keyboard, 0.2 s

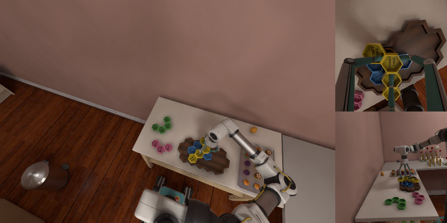R 265 1015 309, 0 100 0, 6 0 -100, 56, tips 0 -34 198, 29 17 199, -32 19 199. Base. Camera 1089, 0 86 52, 100 0 0

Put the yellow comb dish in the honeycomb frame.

> d8 s31 e16 l1 x15 middle 1 1 -1
